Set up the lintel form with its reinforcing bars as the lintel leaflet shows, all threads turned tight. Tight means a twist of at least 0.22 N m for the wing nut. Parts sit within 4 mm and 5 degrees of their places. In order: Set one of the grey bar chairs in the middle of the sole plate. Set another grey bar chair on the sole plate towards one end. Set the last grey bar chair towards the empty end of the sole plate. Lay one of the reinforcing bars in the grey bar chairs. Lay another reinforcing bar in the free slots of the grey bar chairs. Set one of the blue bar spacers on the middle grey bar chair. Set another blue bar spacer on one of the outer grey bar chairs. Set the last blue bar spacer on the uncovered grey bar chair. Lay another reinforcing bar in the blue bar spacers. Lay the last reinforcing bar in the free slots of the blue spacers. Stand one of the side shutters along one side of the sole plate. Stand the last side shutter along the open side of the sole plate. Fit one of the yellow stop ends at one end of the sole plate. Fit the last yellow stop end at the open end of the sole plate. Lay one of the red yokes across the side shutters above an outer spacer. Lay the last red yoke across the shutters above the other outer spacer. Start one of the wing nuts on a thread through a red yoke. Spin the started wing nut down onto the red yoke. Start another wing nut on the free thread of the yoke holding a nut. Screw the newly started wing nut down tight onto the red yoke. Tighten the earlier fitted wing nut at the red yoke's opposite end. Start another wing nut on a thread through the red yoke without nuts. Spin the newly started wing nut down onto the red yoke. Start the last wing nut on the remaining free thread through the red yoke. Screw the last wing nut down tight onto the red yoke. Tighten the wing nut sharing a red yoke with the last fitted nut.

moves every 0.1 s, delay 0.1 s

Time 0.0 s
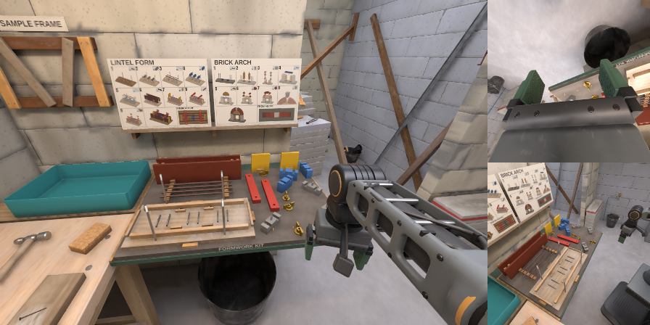C528 R550599322500600499403500523094e547544238 E513528

hold
R500498500
R500492500e500493500
R500485500e500484500
R500480500e500479500
R500475500e500479500
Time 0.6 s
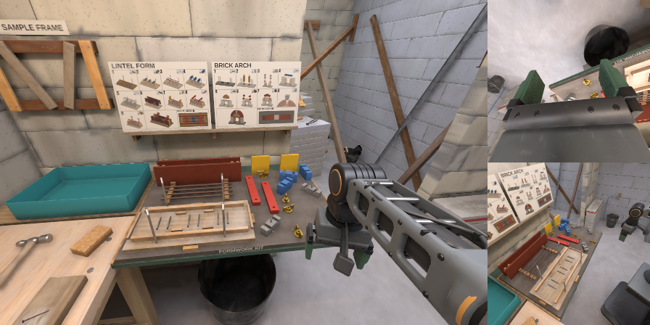C528 R550599323500600500403500523094e547545238 E513528

R500475500e500480500
R500479500e500480500
R500481500e500480500
R500479500e500480500
R500480500e500480500
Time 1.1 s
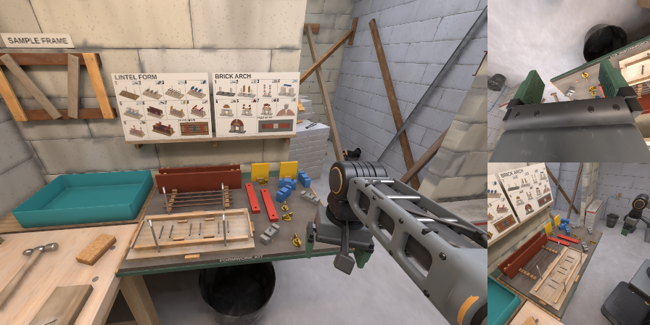C528 R550598322500600499403500523094e547544238 E513528

R500480500e500480500
R500481500e500480500
R500481500e500480500
R500482500e500480500
R500487500e500480501
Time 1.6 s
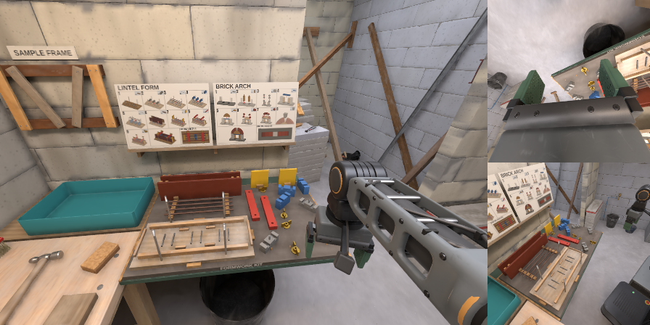C528 R550598322500600499403500523094e547545238 E513528

R501494500e500488501
hold
hold
hold
hold
hold
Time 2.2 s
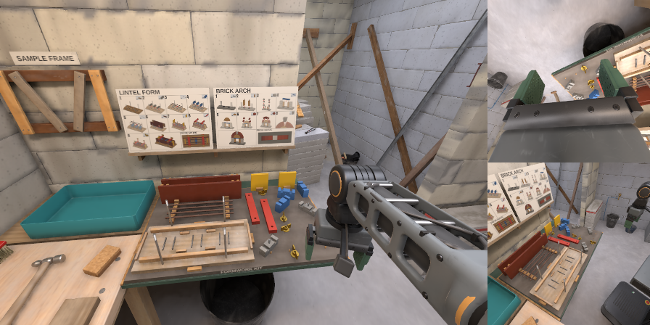C528 R550600322500600499403500523094e547544238 E513528

B500500505
B500500515
B500500529
R499500500 B500500542
B500500552
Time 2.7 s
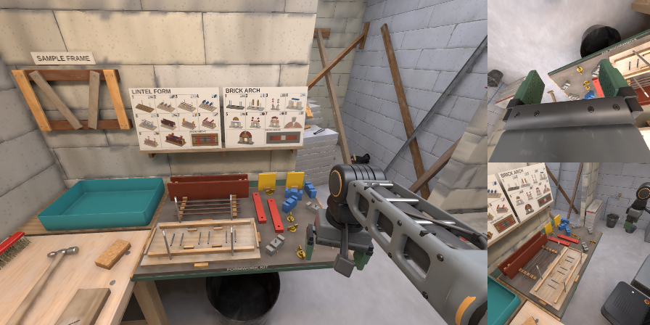C528 R550600322500600499403500523094e547544238 E513528

R499500500 B500500560
B500500567
B500500572
R500499500 B500500575
B500500576
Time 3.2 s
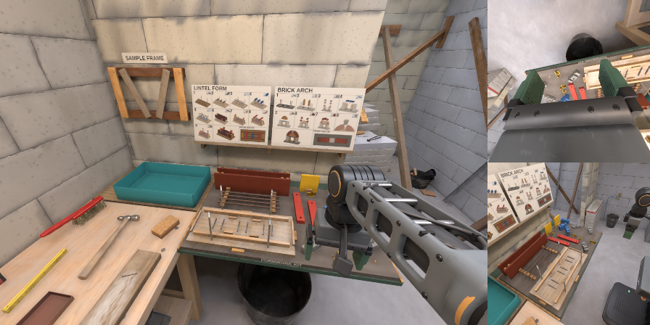C528 R550600322500600499403500523094e547544238 E513528

B500500574
R500500500 B500500571
B500500566
B500500557
B500500547
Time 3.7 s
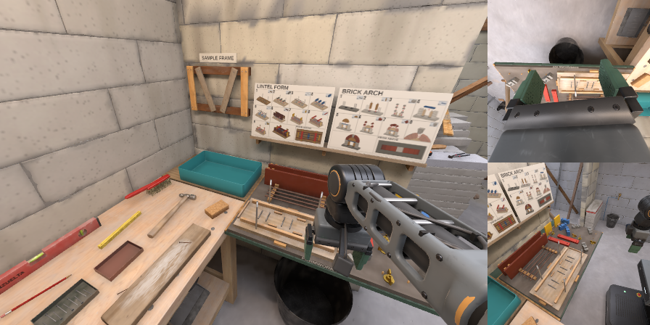C528 R549599322500600499403500523094e547544238 E513528

R501500500 B500500536
B500500524
B500500511
R501500500 B504500501
B515500496
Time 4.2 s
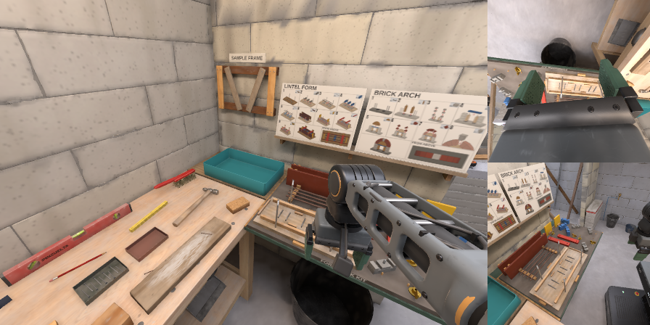C528 R550599323500600500403500523094e547544239 E513528

B528500493
B540500490
B549499487
B556499486
B561499486
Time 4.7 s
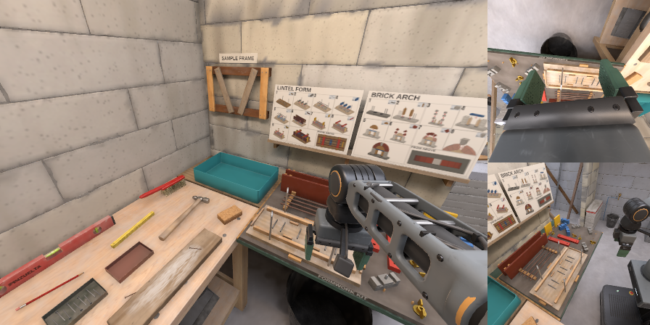C528 R550599323500600500403500523094e547544238 E513528

B563499487
B561499486
B557499488
B548500490
B540500492
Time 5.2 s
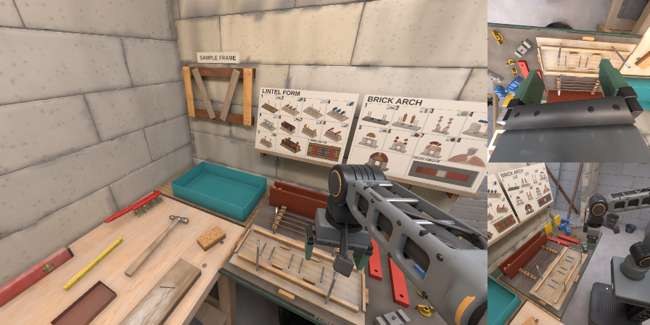C528 R550600322500600499403500523094e547544238 E513528

B528500493
B515500495
hold
hold
hold
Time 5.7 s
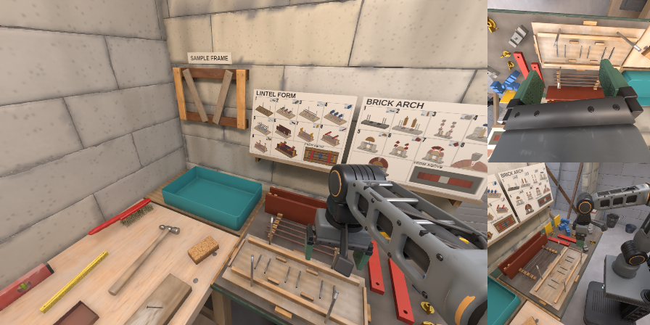C528 R550599322500600499403500523094e547544238 E513528

hold
B501500499
B507500489
B517500472
B527499454
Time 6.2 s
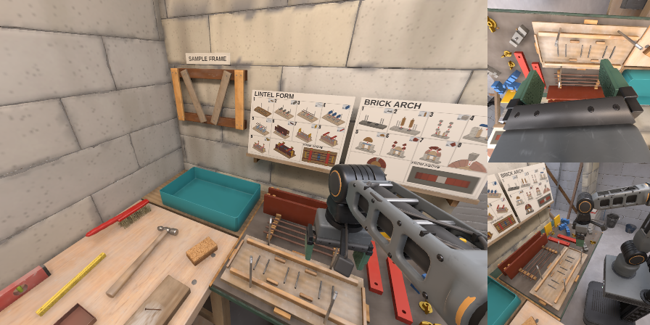C528 R550599323500600500403500523094e547544239 E513528

R502501502 B534498443
B536498440
B533498448
B526499461
B514500479
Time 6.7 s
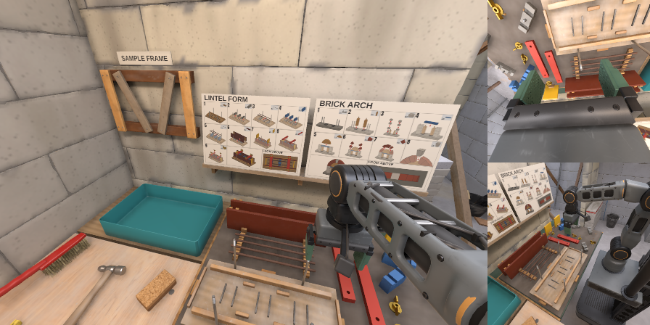C528 R550600322500600499403500523094e546544236 E513528

R499499499
hold
hold
hold
hold
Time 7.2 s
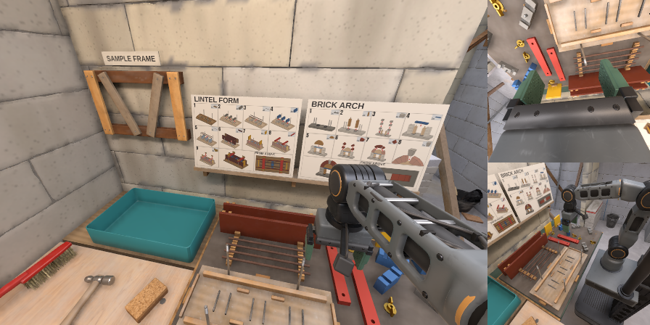C528 R550599322500600499403500523094e547544238 E513528

hold
E491506
E468521
E438540
E417553
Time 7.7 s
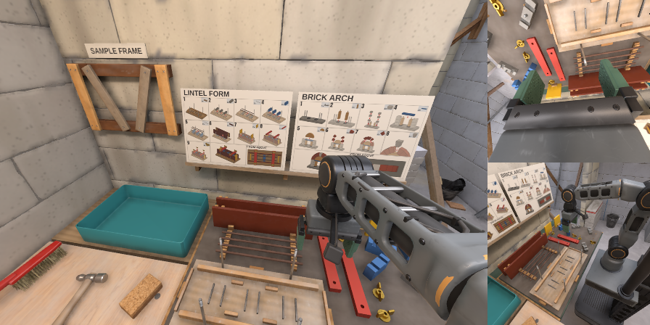C532 R539598328500600499401500511094e545542244 E506532

E415554
E436541
hold
hold
hold
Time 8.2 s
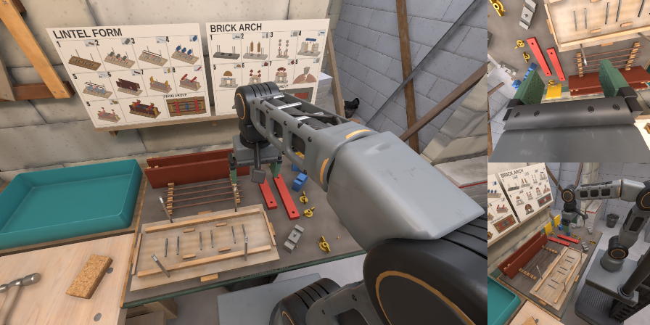C543 R505593337500600500402500480094e538538259 E488544

hold
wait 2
R501500500
R506499499499504500500
R513501498497508500460
R524514496495515500460
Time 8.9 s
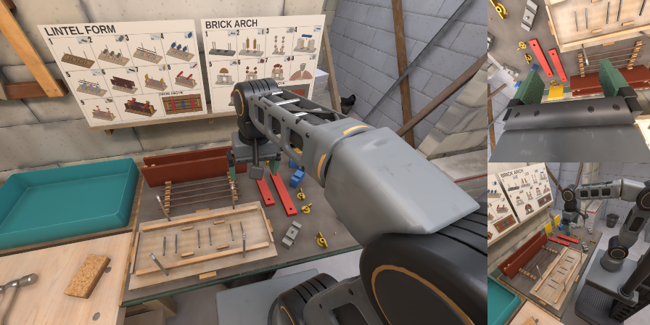C544 R508593337500600498401500485094e537538259 E488544

R534528495494521499460
R540538494493524500500
R541543494492525501500
R541548494492526501466
R539549494493525501500
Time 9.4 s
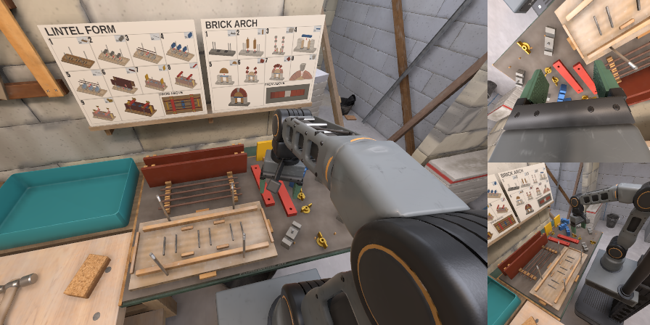C544 R528614333495599485405500530068e534538261 E488544

R535551494494522502500
R531553496495519502500
R522550498496513501500
R513544498498508501500
R506533499500504500500
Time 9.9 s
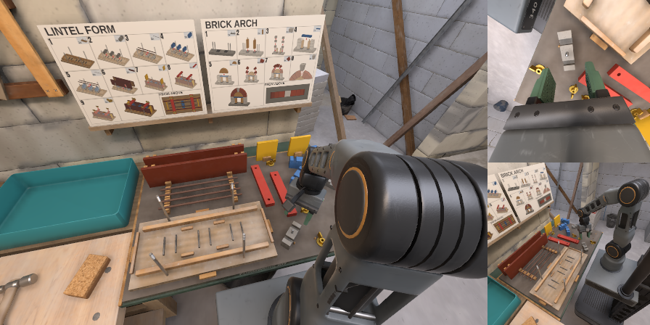C544 R542639331486597479417500556052e535538274 E488544

R503521500500502499500
R501509500
R500502500500500500500
hold
R500500500
hold
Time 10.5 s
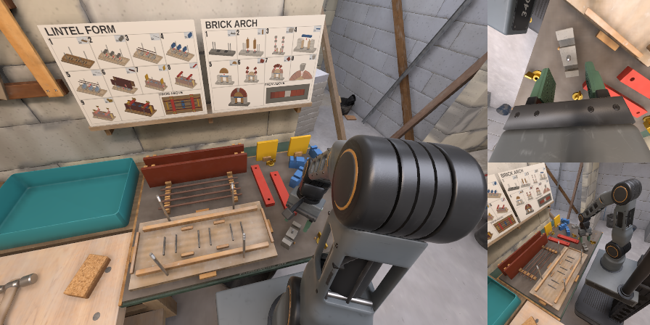C544 R543646331485597479419500559052e537539282 E488544

hold
R499509500
R499519500
R499524500
R500525500
R500521500
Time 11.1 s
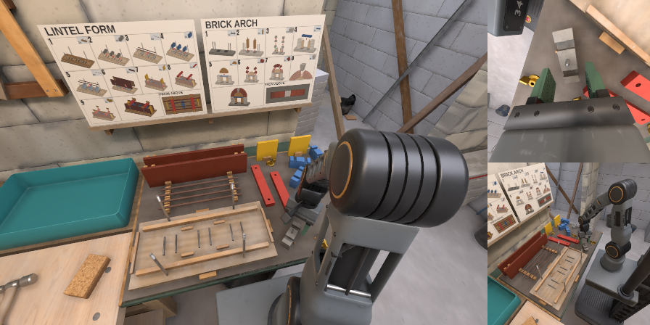C544 R543653331485597479419500559052e538540287 E488544

R500515500
R500508500
hold
R500500500
R500499500500500500460
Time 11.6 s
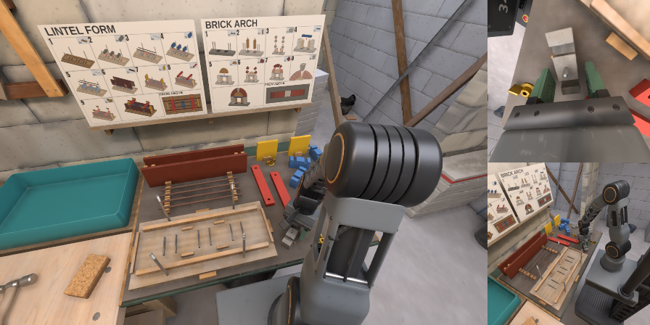C544 R543660331485597479419500559052e540542294 E488544

R500500500500500500460
R500500500500500500460
hold
R500500500500500500460
R500500500500500500464
hold
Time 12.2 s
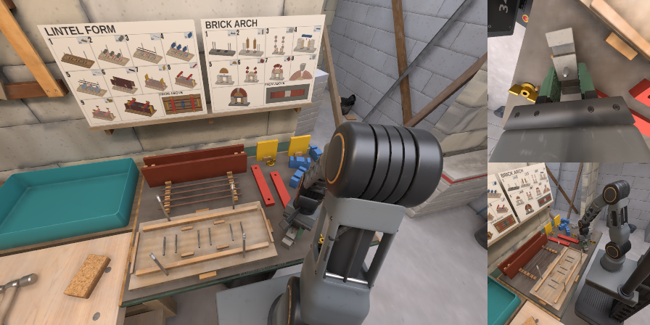C544 R543660331485597479419500559030e540542294 E488544

hold
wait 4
R500490500500499500500
R499480500500496500500
R493477499500487500500
R485478499500479500500
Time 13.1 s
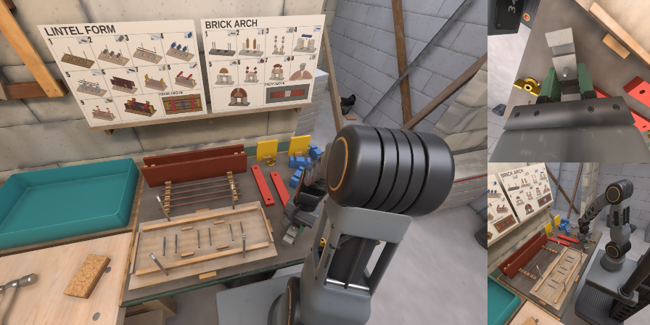C544 R541654331487597478414500551030e538540288 E488544

R468481499500473500500
R452483498500471501500
R444486498499473501500
R442488499499478501500
R441491498500481501500
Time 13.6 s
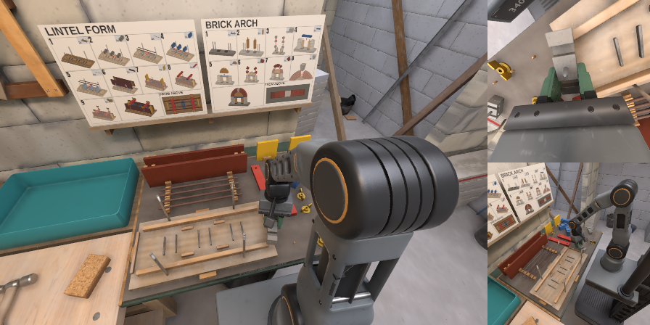C544 R517645330499597474400501504030e531539282 E488544

R439492498500483501500
R439493498500487501500
R439494498499490501500
R439498498499493501500
R441503499500495500500
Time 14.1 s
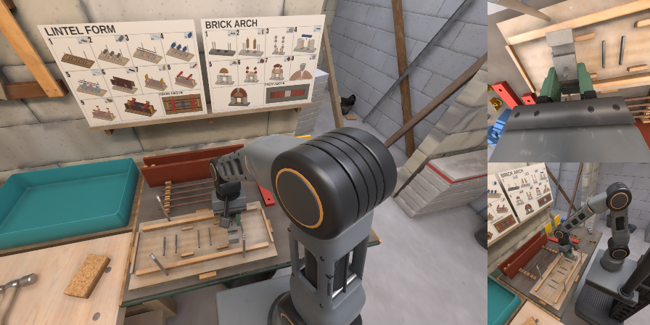C544 R484642329506596474402500480030e520541287 E488544

R449511499
R461517499500500501500
R478518500
R492515501
R498509501
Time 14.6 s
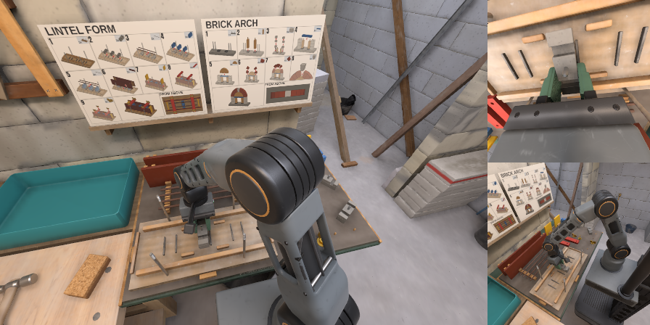C544 R467649328506597475402500478030e508547293 E488544

hold
hold
hold
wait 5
R501504501
R502509501
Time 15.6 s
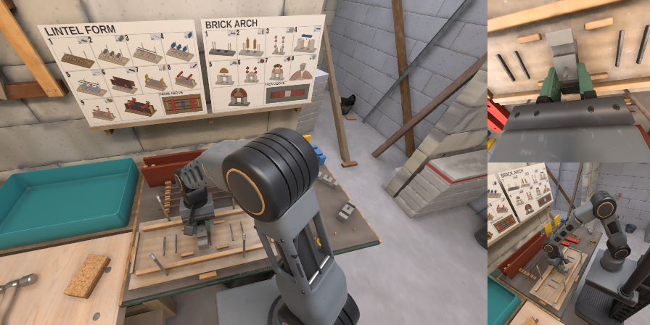C544 R467650329506597475402500478030e508547294 E488544

R501510501
R501507500
R500506500
R500506500
R500504500
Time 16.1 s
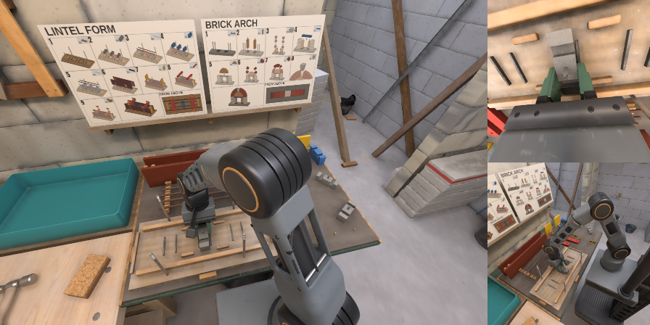C544 R467655329506597475402500479030e506549296 E488544

hold
hold
R500501500500500500514
hold
hold
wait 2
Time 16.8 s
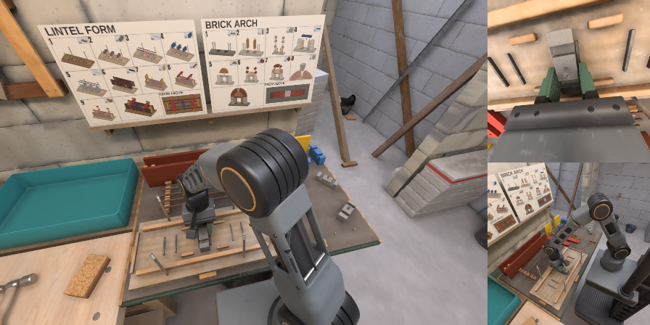C544 R467656329506597475402500478038e506549297 E488544

hold
hold
hold
R501489500
R502477501
R510467501500499500500
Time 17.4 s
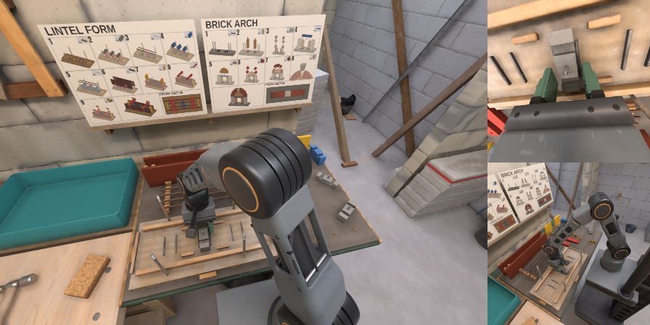C544 R467651329506597475402500478044e508547294 E488544

R520464502501498500500
R535467504501497500500
R549474505502495500500
R558483507502493500500
R562491508502493500508
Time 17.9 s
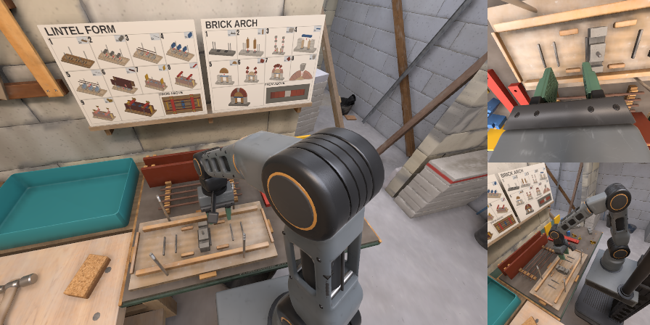C544 R488636331506597478404500471044e523540283 E488544

R564498510503493500500
R563502511503492500500
R563505513503491501500
R563506516503491501500
R562506519503491500500
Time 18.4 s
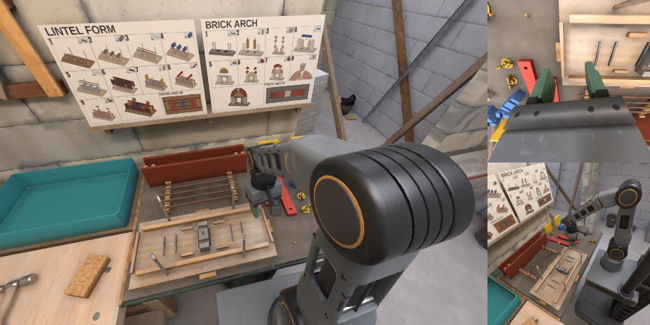C544 R519636337506598484409499459052e531538277 E488544

R560507522503491500500
R558507527504491501500
R558507532504490501500
R555508537504489501500
R551508541503490501500
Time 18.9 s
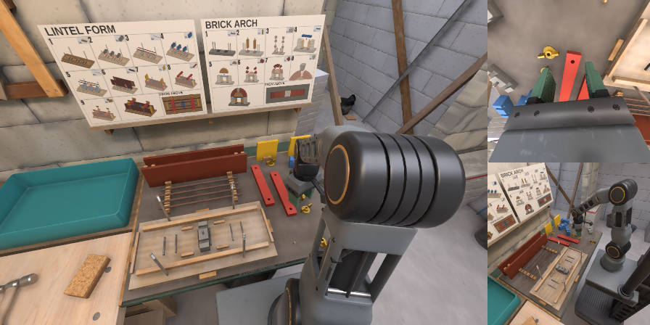C544 R554640353505599492419499442052e538541289 E488544

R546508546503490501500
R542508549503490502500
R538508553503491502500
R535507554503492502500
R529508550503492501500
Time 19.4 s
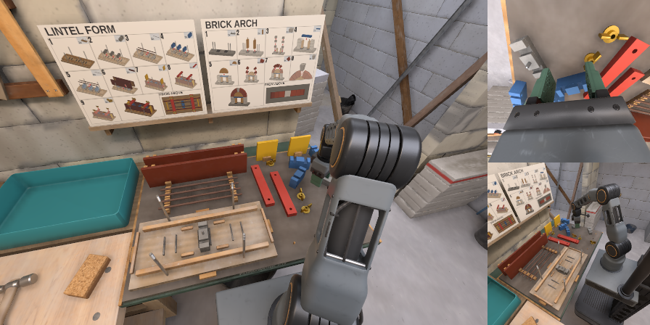C544 R574643376502600496429499430052e547549307 E488544

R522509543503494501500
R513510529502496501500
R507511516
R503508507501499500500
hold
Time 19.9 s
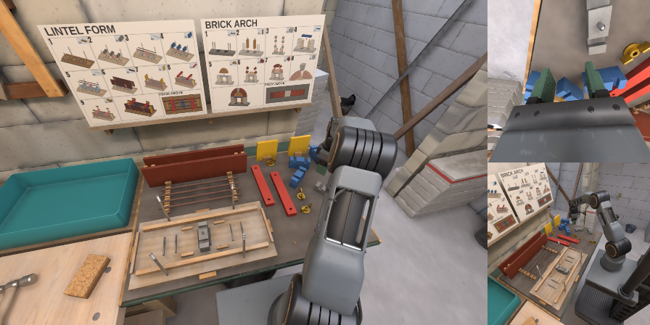C544 R583648392501600499435500424052e555563321 E488544

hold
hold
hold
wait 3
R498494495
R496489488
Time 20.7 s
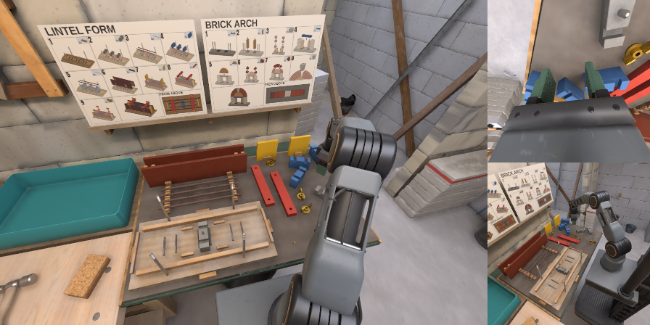C544 R583648393501600499435500424052e555563321 E488544

R491490476
R488496466
R488501464
R490505469
R494508480
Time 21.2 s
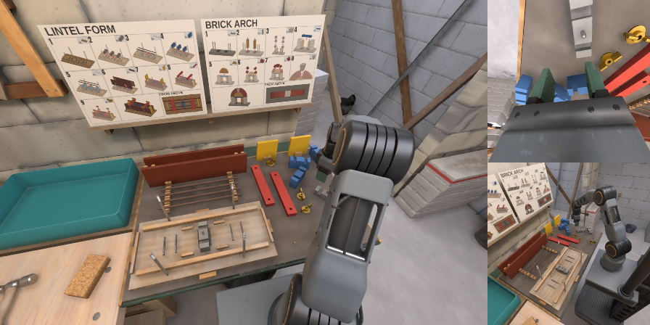C544 R578645377501600500435500424052e550552309 E488544

R497508490
R499505496
hold
R500500500
hold
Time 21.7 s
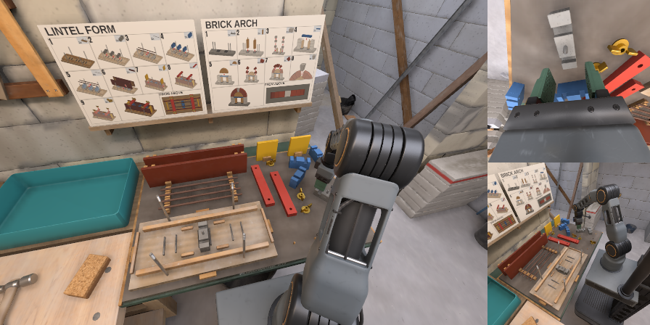C544 R577648373501600499435500424052e550551308 E488544

hold
R500509500500501501500
R500519500
R500525500
R500525500
R500521500
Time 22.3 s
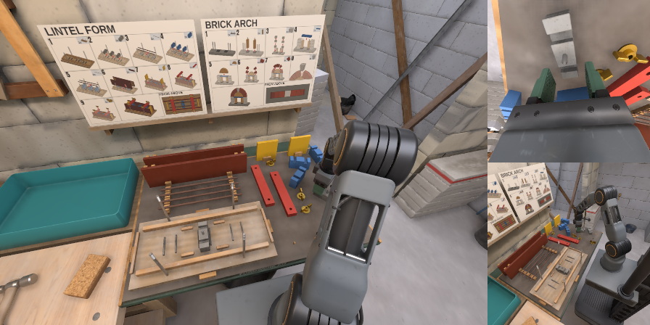C544 R577657373500600499434499425052e552554312 E488544

R500515500
R500508500
hold
hold
R500499500500500500460
R500499500500500500460
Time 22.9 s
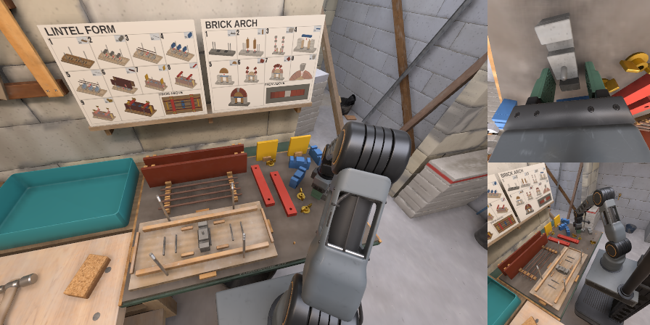C544 R577662373500600499434499425052e552556314 E488544

R500500500500500500460
R500500500500500500460
R500500500500500500463
hold
hold
